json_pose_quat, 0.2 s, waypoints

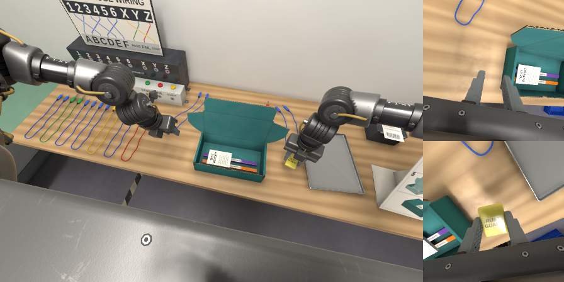R 482 -230 110, 0 0 -100, -32 -95 0, 39. L 473 234 179, 34 -21 -92, -7 -98 20, 30. Base. Camera 118 13 743, 52 10 -85, 20 -98 0
{"right": {"position": [0.482, -0.230, 0.110], "rotation": [0.002, 0.987, -0.162, 0.002], "gripper": 0.039}, "left": {"position": [0.473, 0.234, 0.179], "rotation": [0.105, 0.979, -0.018, 0.173], "gripper": 0.030}, "base": [0.000, 0.000, 0.000]}

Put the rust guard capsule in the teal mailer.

{"right": {"position": [0.471, -0.167, 0.121], "rotation": [0.002, 0.980, -0.200, 0.002], "gripper": 0.029}}
